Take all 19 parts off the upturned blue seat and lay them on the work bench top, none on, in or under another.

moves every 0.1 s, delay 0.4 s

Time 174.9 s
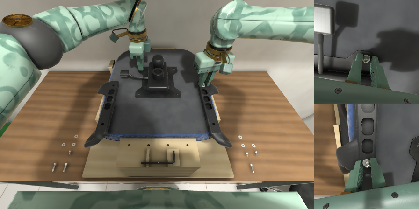C554 R542591339500600500401500486016e600524298 L480595370500600499519500598017e439534311 E500554

R500499500500551500484 L500499500500551499484
R500499500500532500500 L500499499500531500500
R499499500501508500500 L500500499500508501500
R500499500501478500500 L500500499500479500500
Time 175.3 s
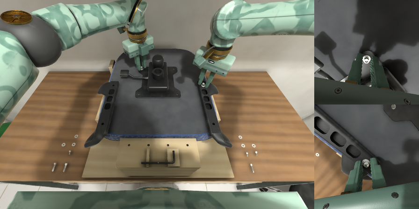C554 R542591339500600500423500564016e598517297 L480595370500600500585500552017e439532311 E500554

R500499500500455500500 L500500499500456500500
R500499500500446500500 L500500499499447501500
R500499500500445500500 L500500499499446500500
R500499499500446500500 L500500499500446500500
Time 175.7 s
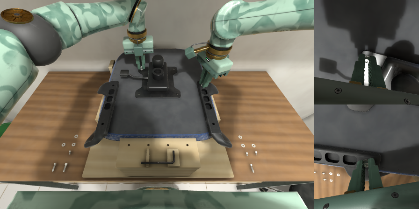C554 R542591339500600500462500592009e596513297 L480595370500600500600500507009e439532311 E500554

R500499499500446500500 L500500499500445501500
R500499499500446500500 L500500500500446500500
R500499499500446500500 L500500500500445500500e499506501
R500499499500445500500 L500500500500445500500
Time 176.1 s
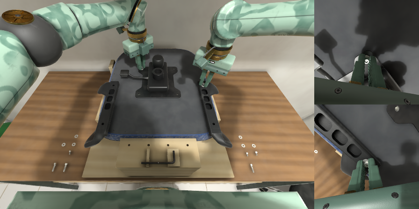C554 R542591339500600500409500541009e599520297 L480595370500600499569500572009e439532311 E500554

R501499499500445500500 L500499500500446500500
R501499499500446500500 L500499501500446501500
R501500499500446500500 L500499501500445501500
R501500499500446500500 L500499501500445500500
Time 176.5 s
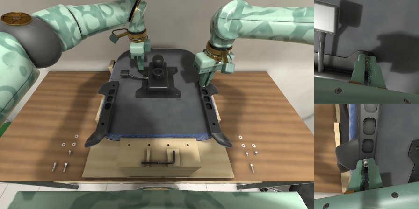C554 R541591339500600500408500461009e601526298 L480595370500600499492501600009e439533311 E500554

R501500499500446500500 L500499501500445500500
R502500499500446500500 L500499502500446501500
R502500499500445499500 L500499502500446501500
R502500499500446499500 L499499502501446501500e498507500
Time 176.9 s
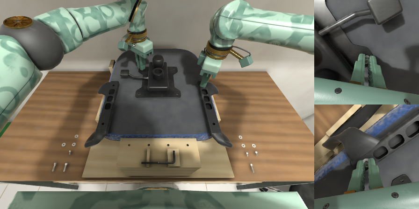C554 R541591339500600500468500405009e602533298 L480595369500600499421501561009e439535311 E500554

R502500499500445500500 L499499502501445501500
R502500499500445500500 L499499502500445501500
R502500499500446500500 L499499501500445501500
R501500499500446500500 L498499501500445501500
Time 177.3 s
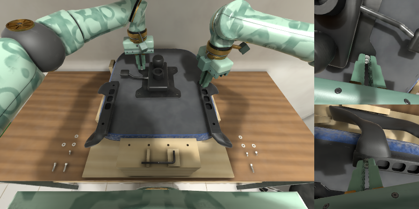C554 R541590339500600500549500413009e602539298 L481595369501600499401500483009e439536311 E500554

R501500499500446499500e496517500 L498499501500445501500
R501500499500445500500 L498499501500445501500
R501500499500445500500 L498499501500445501500
R501500499500446500500 L498499500500445501500
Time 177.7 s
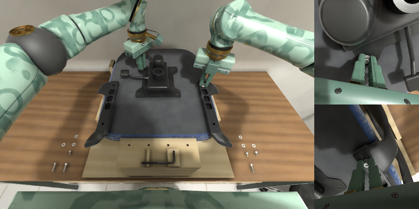C554 R541590339499600500597501478009e601545298 L481595369501600499447500415009e438538311 E500554

R501501499500446500500 L498499500500446501500
R501501499500446500500 L498499500499446501500
R501501498500449500500e492517499 L498499500499449501500
R500501498500468500500 L499499499500468501500
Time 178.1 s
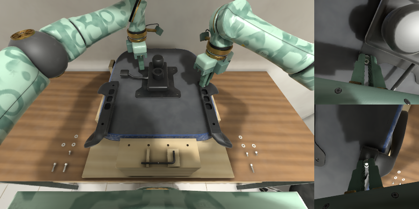C554 R541590339500600500582500557009e599552298 L481595370501600500528499404009e438540311 E500554

R500501498
hold
L499499499500500500500
R500499499500500500500
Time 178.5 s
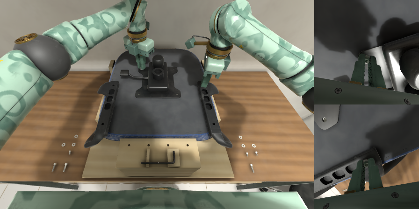C554 R542590339500600500515500599009e597558297 L481595370500600500589499454009e439542310 E500554

hold
hold
hold
R500500498500500500510 L499500499500500500510
R500501498500504500508 L499500499500504500508
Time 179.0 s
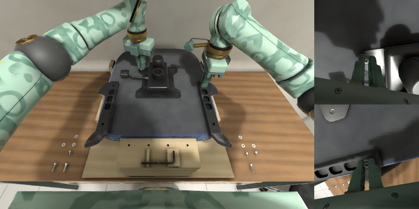C554 R541590339500600500505500600009e596559297 L480595370500600500593500463009e438542310 E500554

R500501498499524500500 L499500499500523500500
R500500499500544499500 L500499500500544500500
R500500500500552499500 L500499500500553500500
R500499500500554500500 L500499499500554499500
R500499500500554500500e505487500 L500500499500554499500
R500499499501554500500 L500499499501554500500
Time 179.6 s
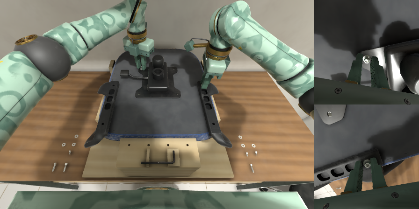C554 R541591339500600500521500598017e597558297 L480595370500600500586500449017e438542311 E500554

R500499499501555500500 L500499499501555500500
R500499500500555500500 L500499499500555500500
R500499500500554500500 L500499500500554499500
R500499500500554500500 L500499500501554499500
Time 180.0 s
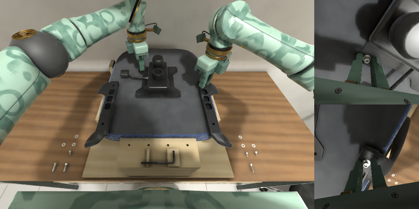C554 R541591339500600500585500552017e599551298 L480596370501600499522499402017e438540311 E500554

R499499499500555500500 L499500500501555500500
R499499499500554500500 L500500499500555500500
R500499499500554500500 L500499499500554499500
R501499500500554500500 L500499500501554499500
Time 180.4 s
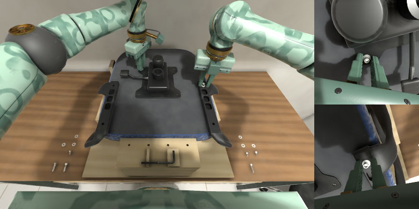C554 R542591339500600500596500471017e601544298 L480595370500600499442500418017e439538311 E500554

R500499500500554500500 L500499500501554500500
R500499499500555500500 L500499499500555500500
R500499499500554500500 L500499499500554499500
R499499500500554500500 L500499500500554499500
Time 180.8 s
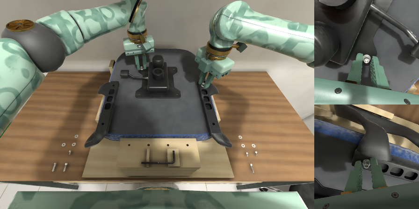C554 R541591339500600500543500410017e602538298 L480596370500600500401500488017e438536311 E500554

R499499500500554500500 L500499500501554500500
R500499499500551500483 L500500499501551500483
R500499499500532500500 L500500499500532500500
R501499500500507500500 L499500500500508500500
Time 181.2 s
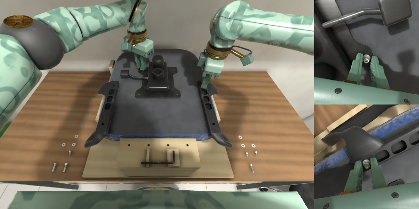C554 R542591339500600500462500408017e602532298 L480595370500600500425501566017e438534311 E500554

R501499500500478500500 L499499500500479500500
R501499500500456500500 L499499500500456500500e498506501
R501499500500447500500 L499499500500446500500
R501499500500446500500 L499499500500445500500
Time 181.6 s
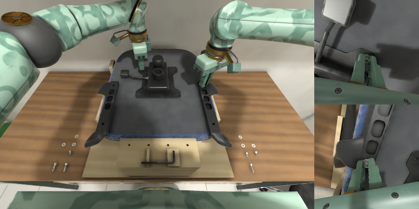C554 R541591339500600500412500453009e601527298 L480595370500600500484500599009e439533311 E500554

R501499499500445500500 L499499500499444501500
R501499499500445500500 L499499500499444501500
R501499499500445500500 L499499500500445500500
R501500499500445500500 L499499500500445501500
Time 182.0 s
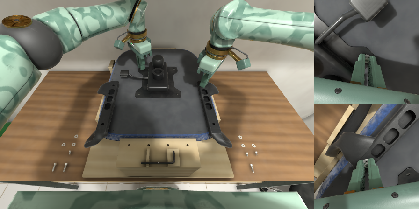C554 R541591339500600500448500414009e601531298 L480595370500600500436500577009e438534311 E500554

R501500499500445500500 L499499500500445501500
R501500499500445500500 L499499500500445501500
R501500499500445500500 L499499500500444501500
R501500498500446500500e498518499 L499499500500444501500
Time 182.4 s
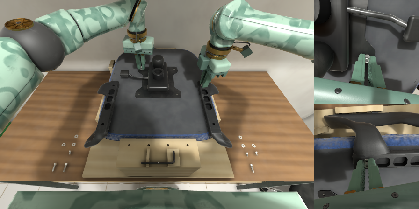C554 R541591339500600500529500404009e602537298 L480595370501600500400501504009e438536311 E500554

R501500498500446500500 L499499500500445501500
R501499499500445500500 L499499500500445501500
R501499498499445500500 L500498500500445501500
R501499498499445500500 L500498500500445501500e501507500
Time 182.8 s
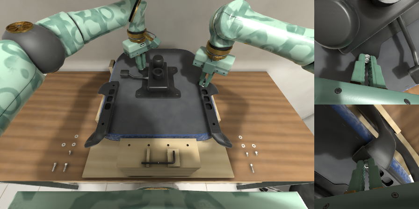C554 R541590339500600500591500458009e601543298 L480595370501600500430500428009e438537311 E500554

R501500498500445500500 L500498500500445500500
R501499498500445500500 L500497500500445500500
R501499498500446500500 L500497500500445500500
R501499498499450500500e493516499 L500498500500449501500
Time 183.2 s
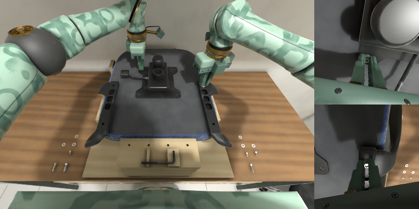C554 R541590339500600500592500538009e600550298 L480595370500600500506500400009e438539311 E500554

R500500499500468500500 L500500499499468500500
R499500500500489500500
L499499500500498500500
hold
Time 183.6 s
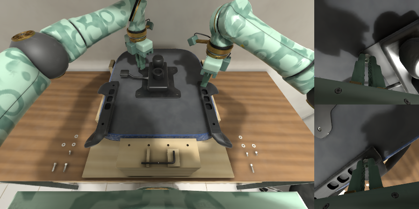C554 R542590339500600500533500594009e598556297 L480594370500600500578500438009e438541311 E500554

hold
hold
hold
hold
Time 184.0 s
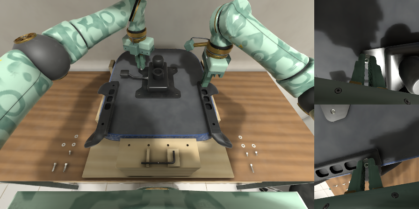C554 R541590339500600500505500600008e596559297 L480595370500600499593499463009e439541311 E500554

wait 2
R499495498 L500496499
R499489498 L500492499500501500500
R500481499 L498486497500502500500
R502476498500502500500 L495482495499503500500
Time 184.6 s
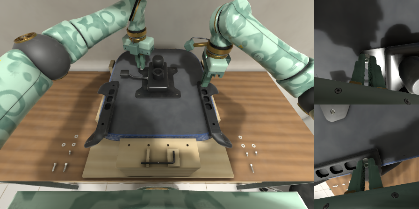C554 R541590339500600500506500600008e596559297 L480594370500600500593500463009e439541311 E500554

R508476494499511500500 L488479489498508500500
R515478488497521500500 L480480481497515500500
R524484479495534499500e528466485 L470484474495521499500
R531491472494545497500 L462489470494525498500
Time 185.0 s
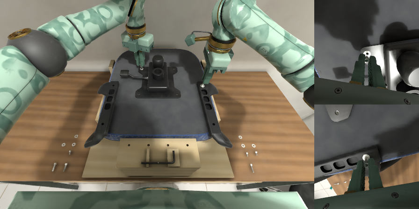C554 R541584339500600500506500600008e597555298 L479590369500600499592500461009e438540311 E500554

R535495467493551496500 L458494467494527498500
R535498464493551495500 L457497467493527498500
R535499463493552494500 L456499468493527497500
R534500463493552493500 L456499468493527496500
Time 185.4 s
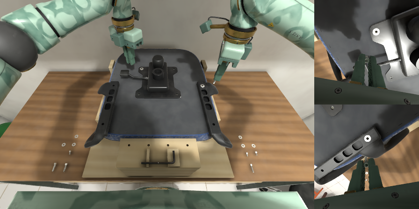C554 R550576332500600495545504589008e605543295 L469583361500600494579496439009e425535310 E500554

R533501464492551491500 L456499468493527495500
R533504464492551489500 L455499468494528495500
R530512466492551488500 L456500469494527495500
R527521468492551487500 L457501469493527494500
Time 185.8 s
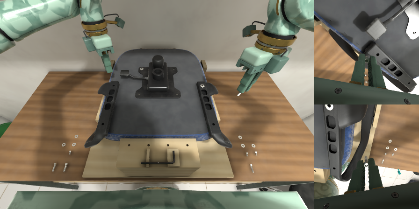C554 R565576317500599485595505530008e620533281 L450582347500599486548487413009e403533303 E500554

R525528471493550485500 L460505468493527493500
R523532471493550483500 L462511467494527493500
R522533471493549483500 L468518465494526492500
R522533472493548482500 L473525464494526491500
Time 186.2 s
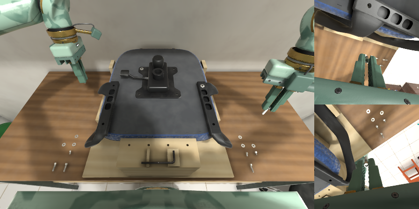C554 R579580302499597474588489454008e630530265 L431582333501597477508477403009e387531292 E500554

R521534474493548480500 L476529464494526491500
R519536478493547479500 L477531465494525491500
R516540482493547478500 L477532466494525490500
R514542487493546477500 L478533468494525489500
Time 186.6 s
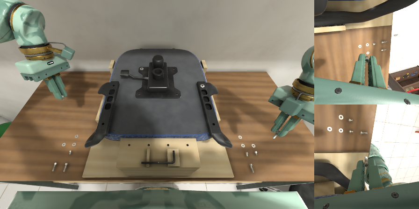C554 R589594289500594465527466410008e634535253 L416588318501595467466470411009e375531279 E500554

R513543490494545475500 L481537473494524489500
R513544490494545474500 L483541478494524488500
R512543491494542475500 L484545483495524487500
R511540492495538476500 L486547487495524487500
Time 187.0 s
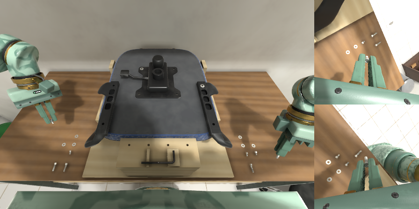C554 R597611280500589454450461423008e636539247 L406602303500591459431470434009e368536268 E500554

R508532494497528482500e495507515 L487546489495523487500
R505524498499516489500 L488544489496521487500
R502516502500507495500 L490538491497516489500
R500511503500502498500 L493531494498512492500
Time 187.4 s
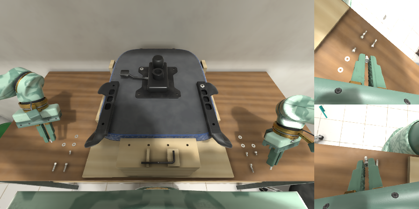C554 R602631276500584445404485477008e634543253 L398621293501587450407481467009e366541264 E500554

R500509505 L496521498499507496500
R501507505 L499513500
R500506503 L500507501
R500504501 L500502502
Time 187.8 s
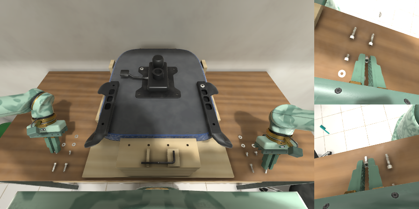C554 R604641275500582443400500500008e632546259 L393639289501583444400498496009e369548268 E500554

R500502500
L500501501
R500501499
hold
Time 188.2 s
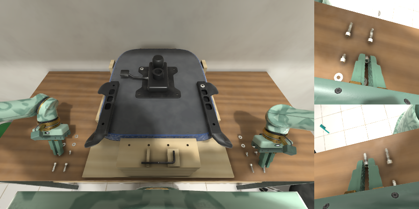C554 R604643277500582443400500500008e630548263 L393645289500582443400500500009e371552270 E500554

R500501499500500500510 L500501501501500500510
R500500499500500500507 L500500501501500500508
R500499499 L501498500
R499494499 L501492500501501499500
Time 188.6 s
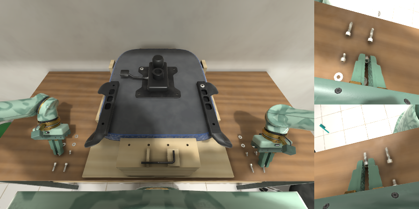C554 R604644278500582443400500500008e630548263 L393645289500582443400500500009e371552271 E500554

R499488500501499501500 L501484500501502499500
R497479502502497503500 L504471503502504497500
R495471503503494505500 L508459507504508495500
R491463506504489507500 L512451511505512492500
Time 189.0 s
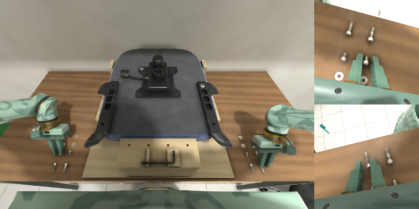C554 R604643277500582443400501500015e630548263 L393644289500582443400500500017e371552270 E500554

R488458508506485509500 L515447513506515491500
R486455510507483510500 L517447516507517491500
R485455511507482510500 L519449520507518491500
R484456514507481509500 L522453526506517491500e506481513
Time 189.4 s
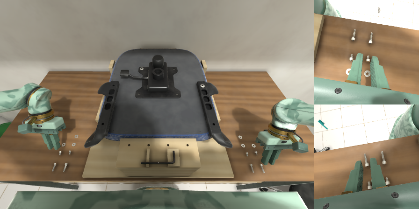C554 R603633278500585447400495493015e632544258 L395630292500585448401506510017e368546267 E500554

R482458518507481509503 L524457533506516492500
R479462522507482508500 L525461538506516493500
R477464526507483507500 L526464540506516493503
R476465528507483507500 L528466540506516494500
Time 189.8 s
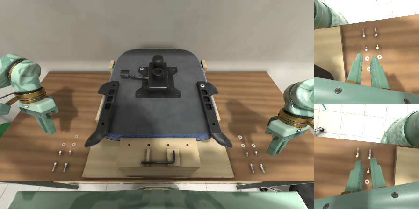C554 R597614283500590456407484466015e635540251 L403608300500590457408517536017e366538265 E500554

R476467529506483506500 L530471539507516494500
R475470529506483505500e489484528 L536480537507516495500
R473474530507483505500e486483529 L542488536507516495500
R471482532507483505500e483488530 L546495534507516495500
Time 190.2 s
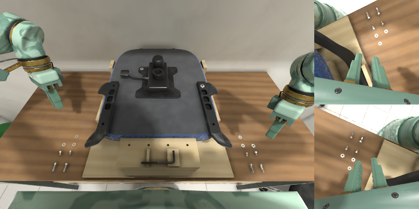C554 R587597293500594467422479441018e634536255 L414591317500594466422521559020e372530275 E500554

R468489534507482504500e480494532 L549499534507516496500
R466495535507482504500 L550500535507517496500
R466499535507483503503 L549501534507517497500
R465501534508483503500 L550502533507516497500
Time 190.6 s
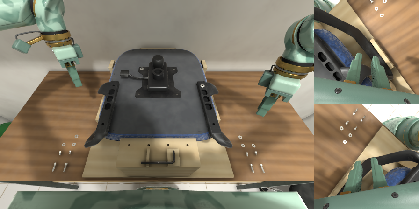C554 R576584307500597476442481421018e629529267 L431582334500597475441520578020e385524289 E500554

R465502533508483502500 L549502534507516497500
R468505529507485502500 L545505532507516498500
R472508525506486502500 L540508528507514498503
R476510520505488501500 L532514524506512499500
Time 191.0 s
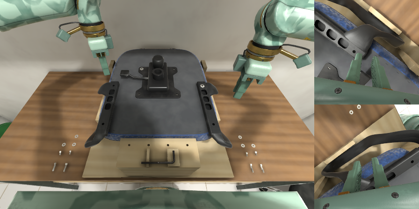C554 R561583322501599486467487407021e619527282 L453583349500599485464514592020e403524302 E500554

R480512515505490500500 L524520520506511499500
R486513511504493500500 L518522516505509499500
R491512507503496500500 L513520513503507500500
R496510503 L507517508502504500500
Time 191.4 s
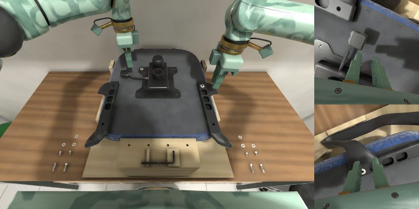C554 R547585334500600495490495401021e607530293 L472585363500600494487506599023e425526309 E500554

R499508500501499500500 L503513503
R499506499 L500509501
R499504499 L500505500501500500500
L500503500
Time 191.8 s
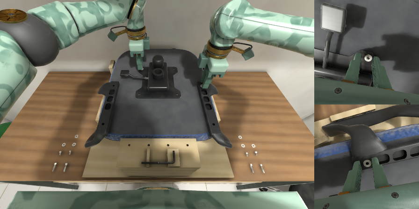C554 R541591339500600500499500400021e602534298 L480594369500600499500501600023e438532311 E500554

hold
hold
R499503499499500500479 L500503500500500500478
L500502500
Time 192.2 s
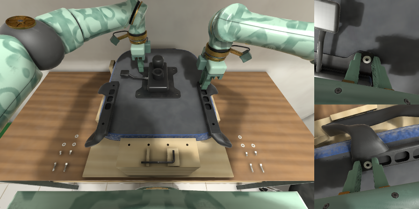C554 R541592339500600501500501400021e601536298 L480597370500600500500500600023e439535311 E500554

R500502499
hold
R500502500500500500500
hold
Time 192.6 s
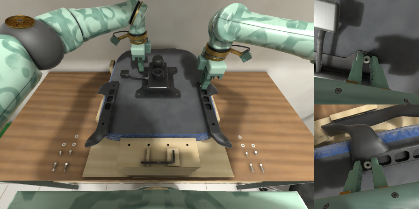C554 R541592339500600500500500400014e601536298 L480597370500600501500499600015e439534311 E500554

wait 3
R501500500 L499499500
R501497499 L499494499
R502491500 L494487498499499499500
R503488499 L493482496500498500500
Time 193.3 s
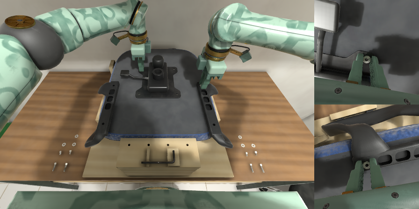C554 R541592339500600500500500400014e601536298 L480597370500600500500500600015e439534311 E500554

hold
L499498498
hold
hold
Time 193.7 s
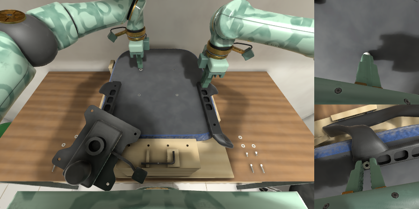C554 R542590338500600500500500400014e602535297 L479593369500600500499500600000e437532310 E500554

hold
hold
hold
hold
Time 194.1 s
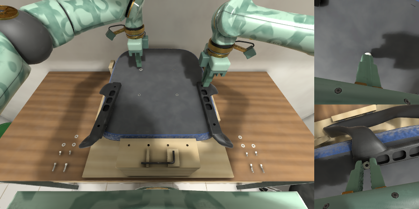C554 R542589338500600500500500400014e602534297 L478592369500600500498500600000e435531310 E500554

hold
hold
hold
hold
